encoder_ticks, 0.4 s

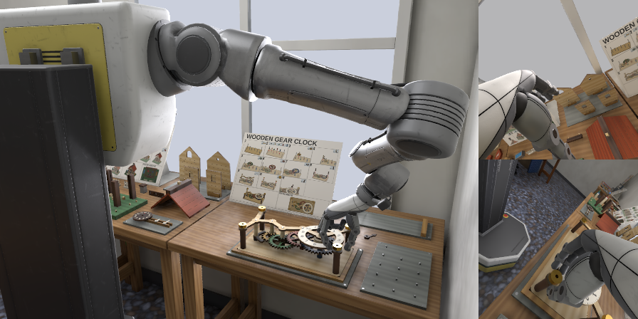R joints -5 77 -26 106 108 -56 -87, 354 -475 96, 1 -1 -100, 4 100 -1, 29, tips 15 28 134, 25 73 135, 6 73 135, -11 44 71. L joints 80 66 -88 123 46 -65 88, 648 201 371, 0 0 -100, -100 0 0, 104, tips 9 10 133, 25 -112 135, 6 -113 135, -11 -113 131. Torso joints 912. Base. Camera -565 -525 607, 90 32 -29, 33 -94 -2
1986,2924,1758,3251,3281,1414,1055,29,15,28,134,25,73,135,6,73,135,-11,44,71,2953,2801,1041,3442,2576,1305,3045,104,9,10,133,25,-112,135,6,-113,135,-11,-113,131,912,0,0,2048

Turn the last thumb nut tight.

2183,2853,1623,3212,3164,1045,678,29,15,29,134,25,73,135,7,73,135,-11,44,71,2953,2802,1041,3444,2576,1304,3046,104,9,10,133,25,-112,135,6,-113,135,-11,-113,131,912,0,0,2048
